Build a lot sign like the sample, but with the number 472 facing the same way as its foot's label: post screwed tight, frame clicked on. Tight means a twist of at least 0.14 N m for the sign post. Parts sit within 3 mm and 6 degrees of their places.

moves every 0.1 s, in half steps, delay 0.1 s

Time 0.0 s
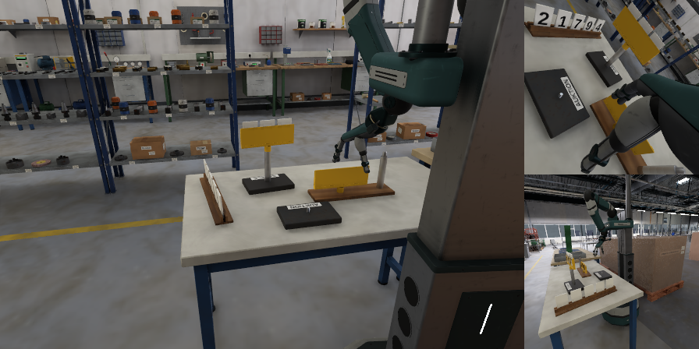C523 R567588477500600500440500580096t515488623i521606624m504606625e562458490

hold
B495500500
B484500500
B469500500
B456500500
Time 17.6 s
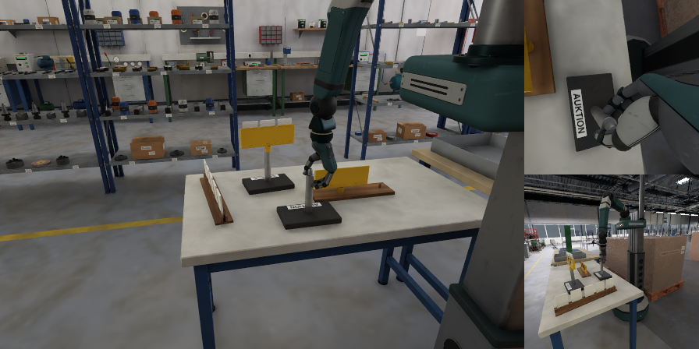C523 R538600479454580538562560449028t515524624i522565625m504569626e561458448

hold
R500500500500500500500
hold
hold
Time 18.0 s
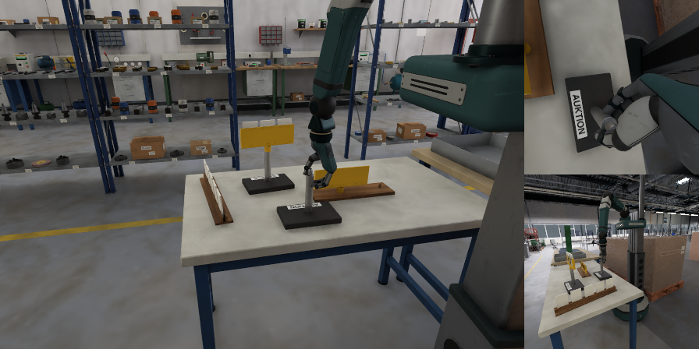C523 R538600479455581538562559448028t515524624i522565625m504569626e561458448

hold
R498502498502496502500t501511498m500495499
R498502498503490504500t500504499i500498499m500498499
R498502500502468502500t500499500i500501500m500501500
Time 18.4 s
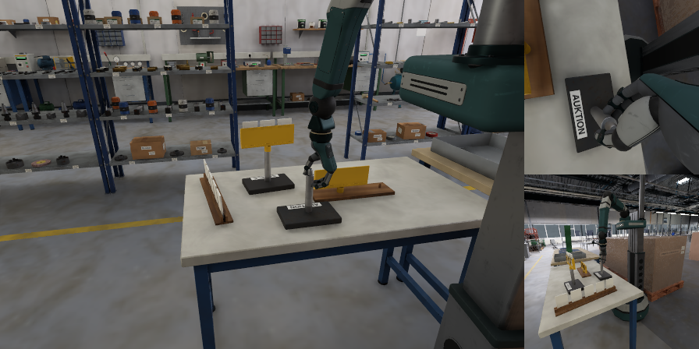C523 R538600479454580537563559450028t516524624i522565625m504568626e561458448

R499502504502444502500t499497500i500503500m500503500
R500502508502418502500m500504500
R500500510500400500500
R498500513500394500500t500501500
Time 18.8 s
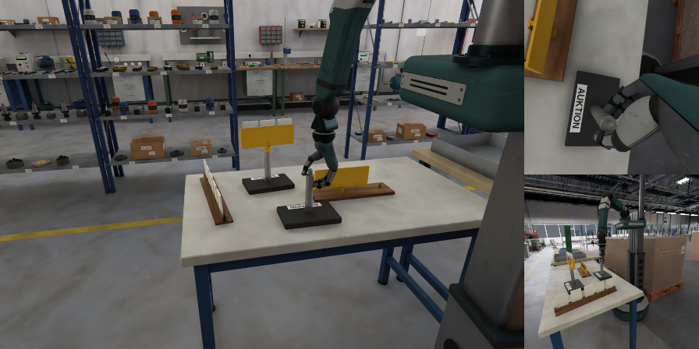C523 R538600479441580511579560486034t515521624i522569625m504571625e564458451

R496500511500392500500t500501500
R494500509500392500500
R493500507500392500500
R491500506500392502500i500498500
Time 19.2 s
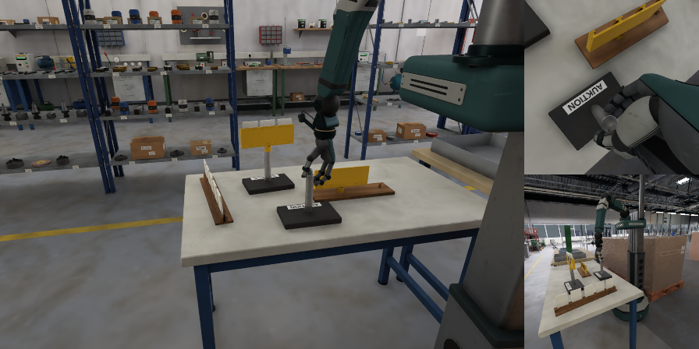C523 R537600480452580464564560547034t515522624i522570625m504572625e566461453

R488500502500390502500
R488500500500392500500i500498500
R489500498500392500500
R491500496500392500500i500497499
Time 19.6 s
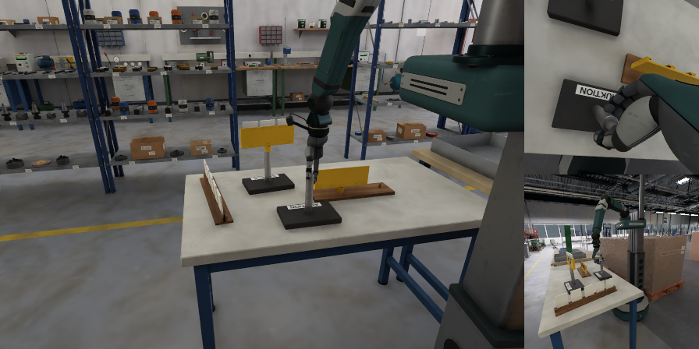C523 R536600480500580440500560580034t515522624i522569625m504572625e565464453

R491500494500392500500
R493500493500392500500
R494500491500392500500
R496500491500392500500
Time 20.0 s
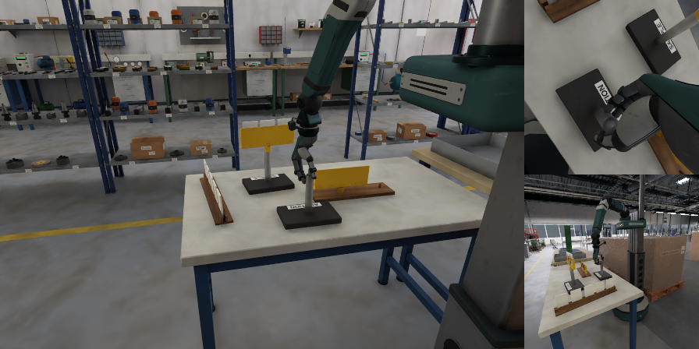C523 R536600479544580459441560554033t515522624i522568625m504572625e561466451

R498500488500392500500
R500500488500392500500i499499500
R502500487500390500500
R504500491500392500500
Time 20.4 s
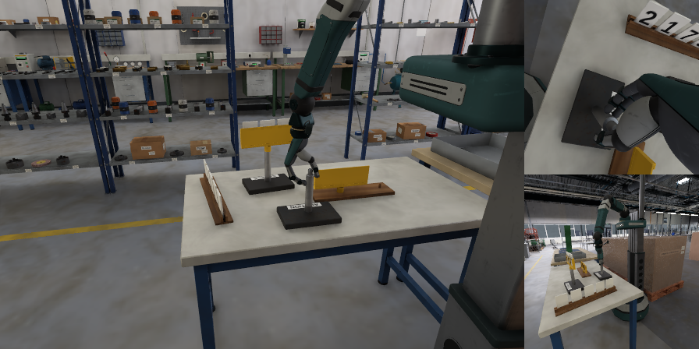C523 R536601478560580499420560502033t515522624i522567624m504572625e558465447

R506498491500392500500i500501500
R507498493500392500500
R509500494500392500500
R511500496500392500500
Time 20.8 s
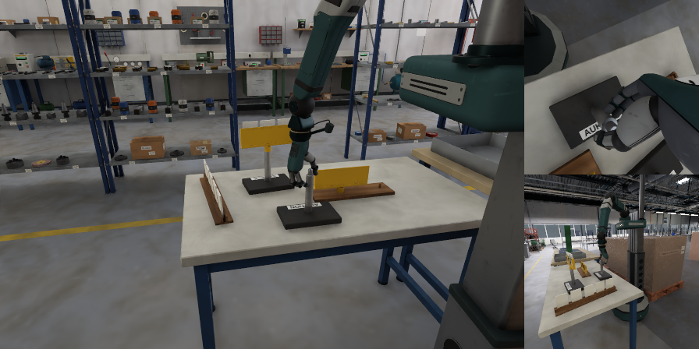C523 R537600478537580548451560437033t515522624i521568625m504572625e556462445

R510500498500392500500
R510500500500392500500
R511500502500394500500
R509500502500404500500
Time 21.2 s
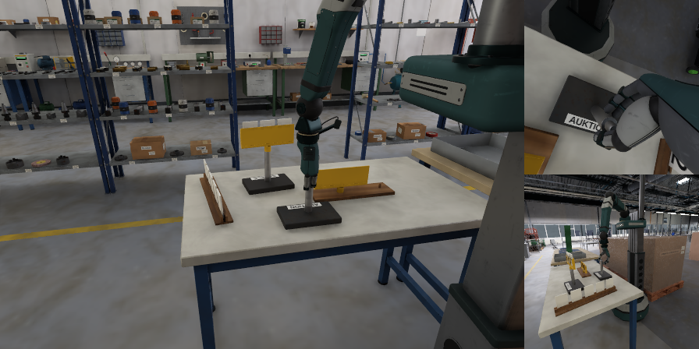C523 R537600478496580560504561421034t515522624i521569625m504572625e557459445

R507500503500422500500
R505500503500454500500
hold
hold
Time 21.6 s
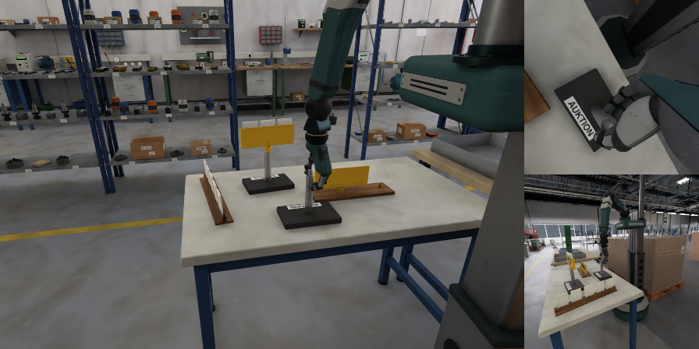C523 R538600479469580552540561432034t515522624i521569625m504572625e559458446

Ri501500501
Rt500504500i500503501m501495500
R500500500500502500500
R500500498500508500500t500499500m500495500
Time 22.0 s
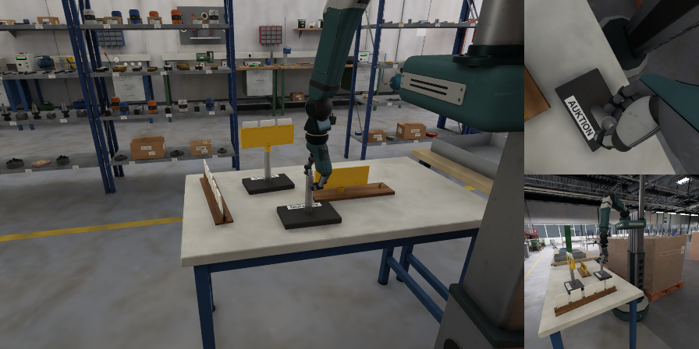C523 R537600479469580552540561431032t515523624i522571626m504570626e559458446

R497500496500530500500t500501500i499498500m500499500
R495500497500554500500t500507499i499494499m500498499
R493500497500580500500t501513497i499491498m500498498
R491500498500600500500t501514497i500492498m500496498
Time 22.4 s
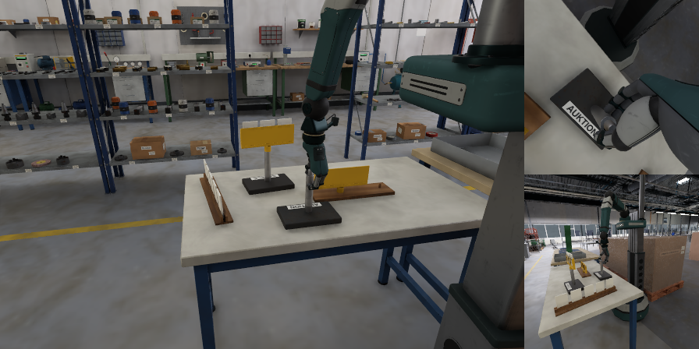C523 R537600478498580560503560420029t514524624i521568625m504569625e557459445

R490500500500608500500t502511498i500494499
R490500500500608500500t503512498
R490500502500608500500
R493502506500608500500
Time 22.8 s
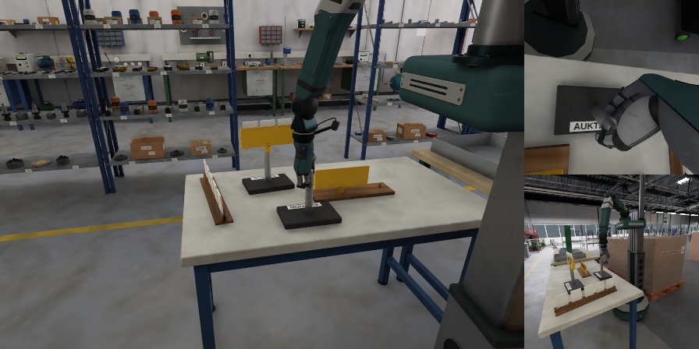C523 R537600478538580546450560438029t514524624i521567625m504569625e556463445

R495502507500608502500
R495502507502610502500
R498502509500608500500
R500500508500608500500
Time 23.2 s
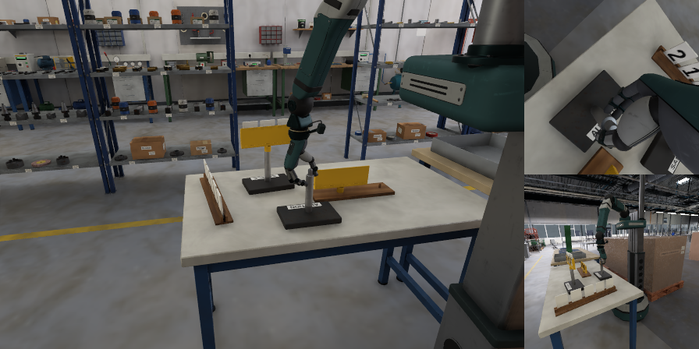C523 R536600479560580504420560495029t513524624i521567625m504569625e558466448

R504502507500610500500
R506502509500610500500
R507502507500608500500t505512497
R509502506500608500500
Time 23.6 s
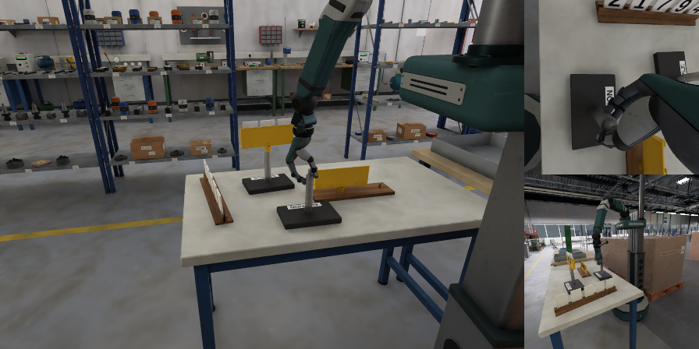C523 R536600480538580454449560562028t514525624i521568625m504569625e562466451

R509502504500608500500
R511502502498608500500
R510502500498608500500
R512502498498608498500
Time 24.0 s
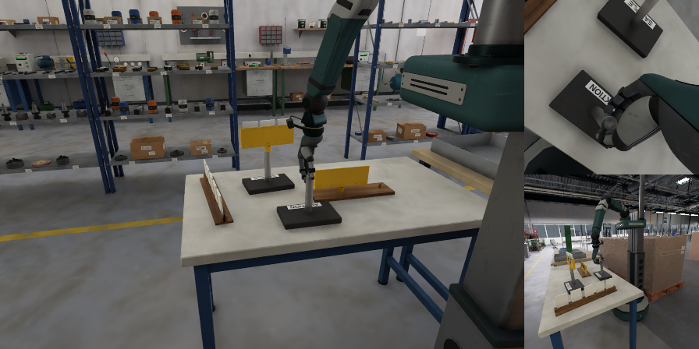C523 R537600480498580441502560580028t514525624i521568625m504569625e565464453

R511502496498608498500
R509502492498610500500t504511498i499493498
R508502490500608500500
R506502491498608500500
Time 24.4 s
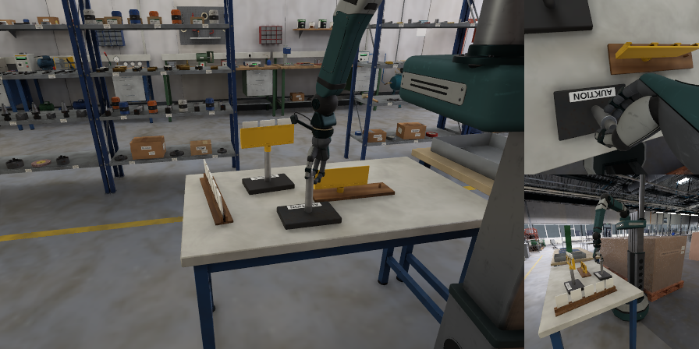C523 R537600480454580461560560553029t516525624i521568625m504569625e566460453

R504502489498608498500
R502502489498610500500
R500502488500608500500
R498502488500606500500
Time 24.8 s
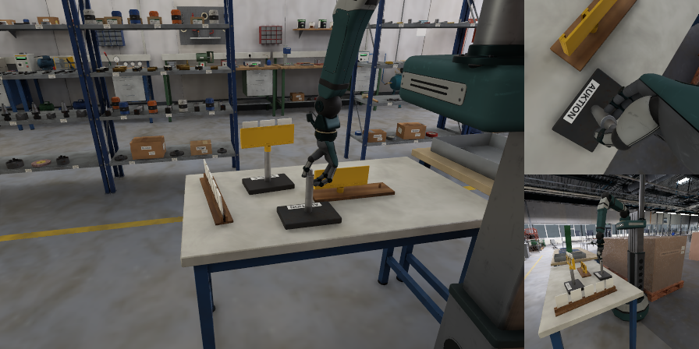C523 R538601479441580513578560484029t517525624i521569625m504569625e564458450

R498502490500596500500t501511497
R496502493500578500500
R497502496500546500500
R500500498
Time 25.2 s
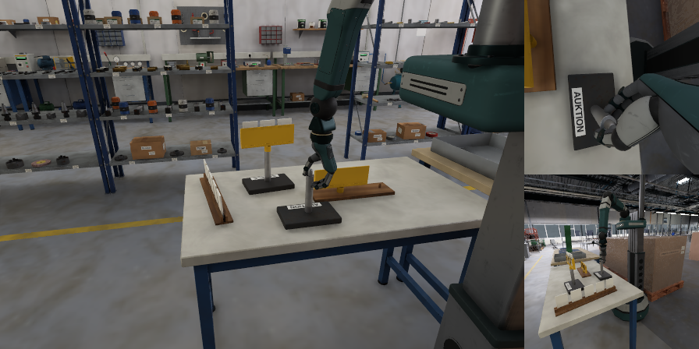C523 R538601479453580538562560450028t516525624i521568625m504568625e561458448

hold
Rt500509498i500494499m501498500
Rt500505499i500497499m500499500
Rt500502500i500499500
R502502502500492500500t500499500i500501500m500501500
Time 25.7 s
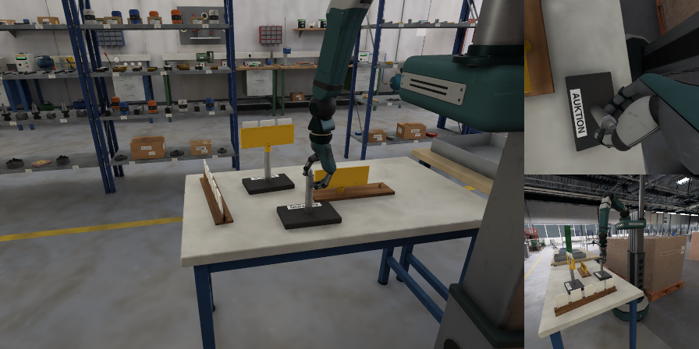C523 R538601479453580538562560450029t516524624i521568625m504568625e561458448

R503500504500470500500t500498500i500502500m500502500
R501500506500446502500t500499500
R502500510500420502500
R502500512500400502500t500501500m500501500
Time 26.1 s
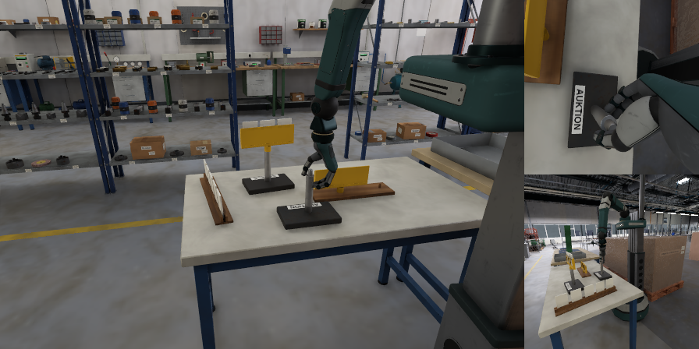C523 R538601479442580517577560477033t516522624i521571625m504570625e563458450

R498500511500392500500
R496500511500392500500
R494500509500392500500
R491500508500392502500
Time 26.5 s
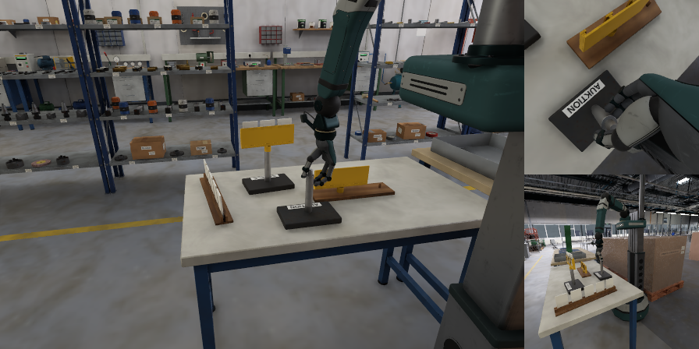C523 R537601480452580464564560547033t516523624i521571625m504571625e566460453

R491500506502390502500
R491500504500392500500i499499500
R488500502500392500500
R488500500500390500500
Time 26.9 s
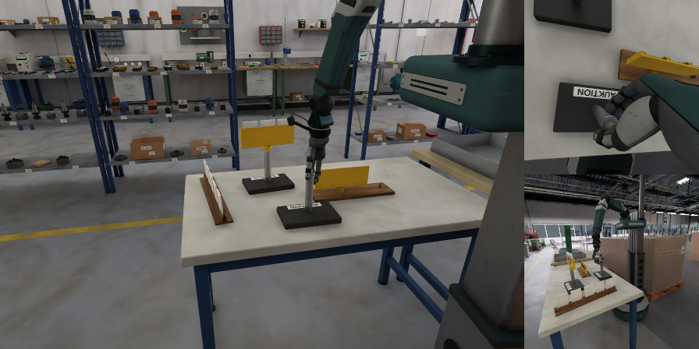C523 R536601480494580440508560579033t516523624i520571625m504571625e566464453

R489500496500392500500
R491500494500392500500i500498500
R490500492500392500500
R492500489500392500500m500498500
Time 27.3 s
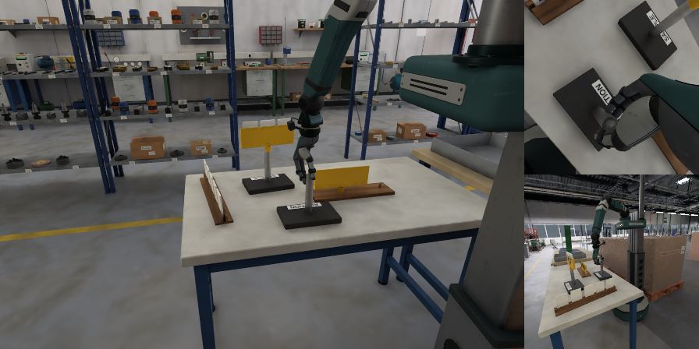C523 R536601479540580455447560560033t516523624i520570625m504571625e562466451

R496500489500392500500i501499500m500498499
R498500488500392500500
R502500487500392500500i500501500
R502498489500392500500i500501500
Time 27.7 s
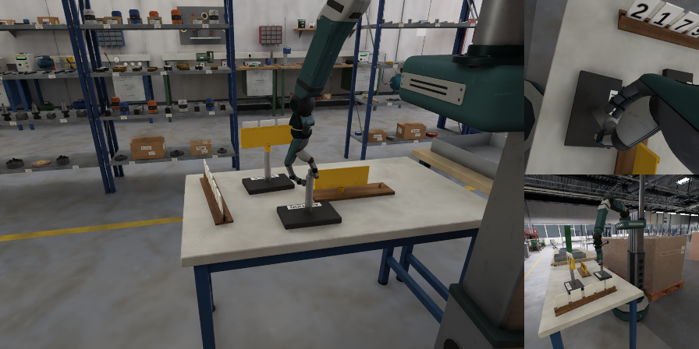C523 R536601478560580499420560502032t516523624i521570625m503570624e558466448

R504498489500394500500
R506500491500392500500
R509500492500392500500
R509500494500392500500m500500501
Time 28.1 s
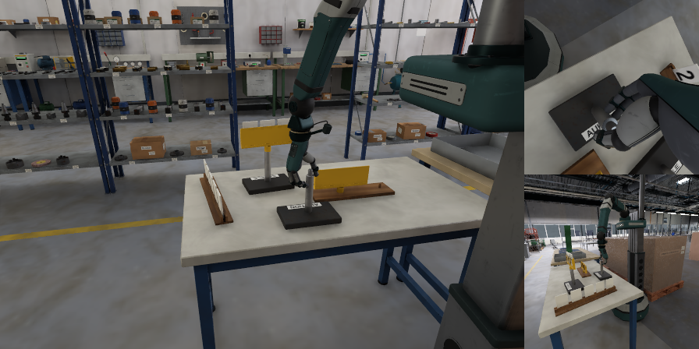C523 R537601478541580544444560443032t516523624i521570625m504570624e556463446

R509500496500392498500m500501501
R510500498500392498500
R510500500500392500500
R510500500500394500500
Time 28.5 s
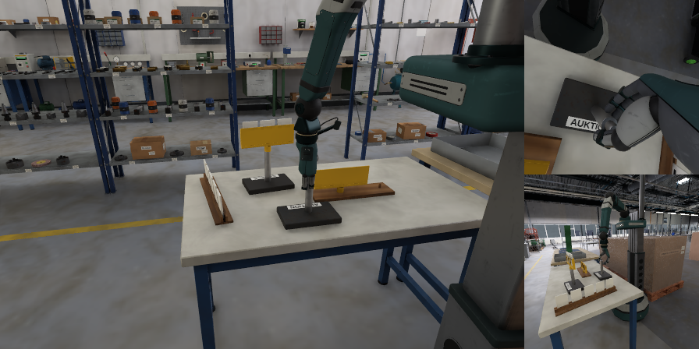C523 R537601478496580560504560420033t516523624i521570625m503570625e557460445

R509498502500404500500
R507498503500422500500t499500499
R504500501500456500500
hold
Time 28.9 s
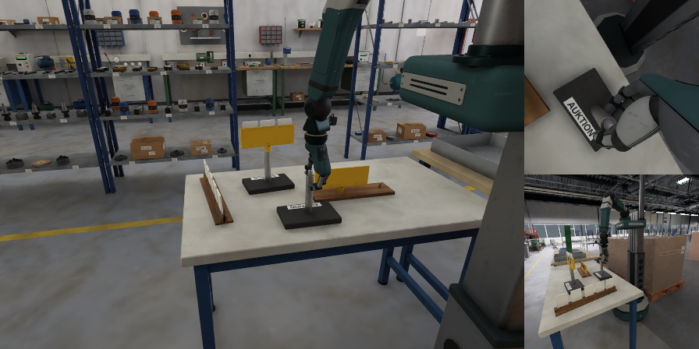C523 R537601478469580552540561431033t516522623i521570625m503571625e559459446

R500500500500498500500t500501500
hold
hold
R500500500500502500500t499498501i500496500m501496500
R500500500500508500500
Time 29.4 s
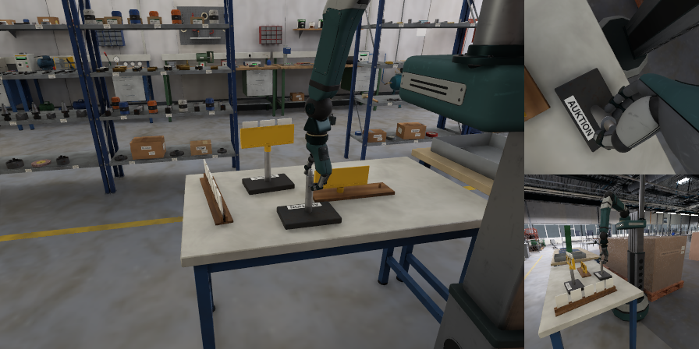C523 R537601478469580552540560431033t516522624i521570625m504570625e559459446

R498500498500530500500i500496500m500495500
R495500497500554500500t500501500i500499500m500501500
R491500498500580500500t500507499i500498499m500499499
R490500500500600500500t500508499i500497499
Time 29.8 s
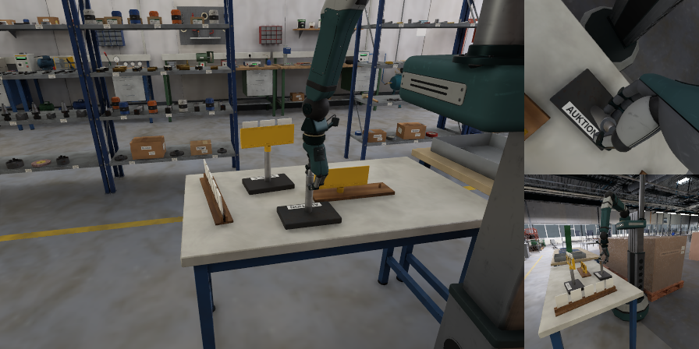C523 R537601478498580560503560420031t515522624i521567625m504568625e557460445

R488500500500608500500t500508499i500496499m500498500
R488500502500608500500t501508499i500496499m500496499
R491502504500608500500t502508499i499495499
R491502506500608500500t502509498i499495499m500495499
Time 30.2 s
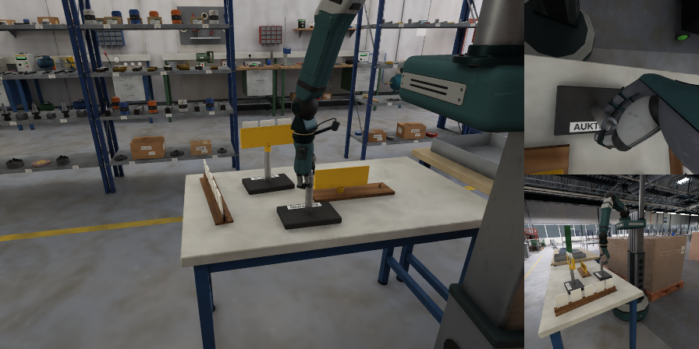C523 R537601478538580546449560438029t514523624i521566625m504568625e556463445

R493502507500608500500
R496502509502610502500t502511498i500495499
R500500510502610502500t502509498
R502500510500608500500t502511498
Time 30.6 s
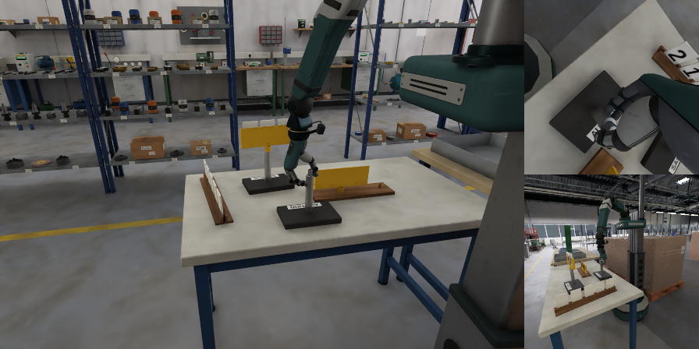C523 R536601479560580498420560504029t515524624i521566625m504568625e558466448

R504502509500608500500t502511498i500494499m501494498
R506502509500610500500t502512498i499493499
R507502507500608500500i499493498
R511502506498608500500
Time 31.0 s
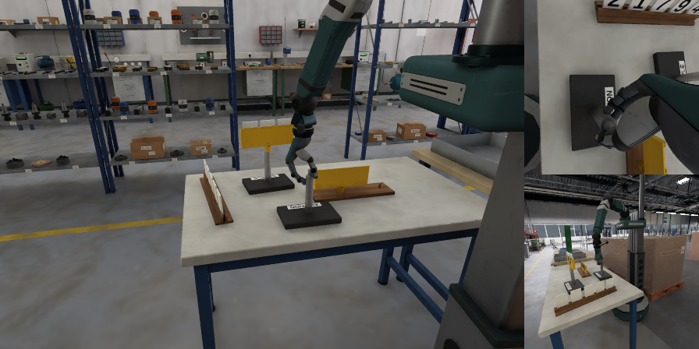C523 R536601480538581455448559562028t514524624i521566625m504568625e562466451

R513502503498608498500
R513502502498608498500
R512502498498608500500
R513502495500608500500
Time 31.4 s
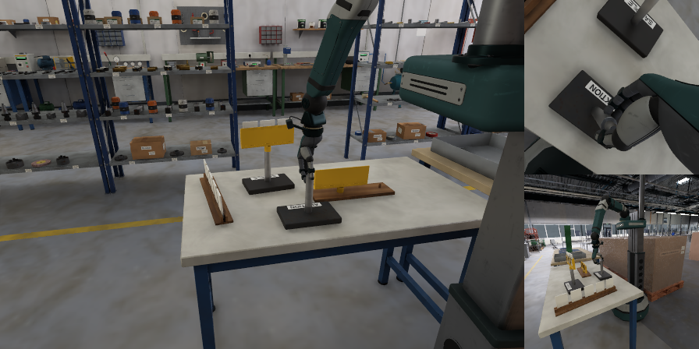C523 R536601480492580441510559580028t514524624i521566625m504569625e565464453

R513502493498608500500
R511502492498608498500
R508502490498608498500
R507502486498608500500
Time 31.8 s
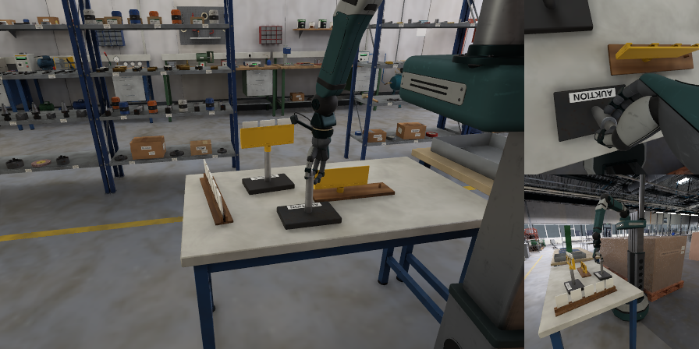C523 R537601480454580461560560553029t515524624i521567625m504569625e567461453

R505502487498610500500
R501502485498610500500
R499502486498608500500
R497502486500606500500
